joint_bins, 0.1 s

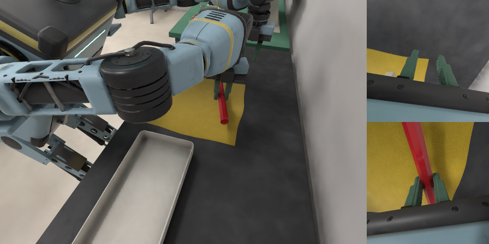R joints 131 4 -95 72 -81 89 -31, 554 24 46, -1 0 -100, 99 13 -1, 21. L joints 128 28 -84 67 91 -99 -59, 637 213 86, 1 -1 -100, 99 -15 1, 36. Torso joints 327. Camera 522 -500 444, -11 69 -71, 98 17 1

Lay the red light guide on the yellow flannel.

126 128 126 130 126 124 144 1 128 128 128 128 128 128 128 83 128
